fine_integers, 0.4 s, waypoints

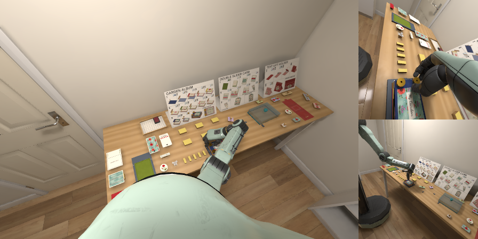R 515 -311 60, 1 2 -100, 39 92 2, 20, tips 19 35 149, 31 74 150, 8 74 149, -13 49 79. Base. Head -10 52. Camera 105 -13 928, 61 -11 -79, -17 -98 0
51536,-31142,5990,6260,30757,273,1962,1932,3520,14873,3065,7362,15008,794,7420,14932,-1332,4856,7949,0,0,0,-1757,9064

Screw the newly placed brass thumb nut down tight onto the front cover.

51504,-31155,5974,7672,30428,269,277,2026,4211,14712,3028,7104,14885,793,7299,14863,-1331,4862,7334,1,0,4,-1741,9064
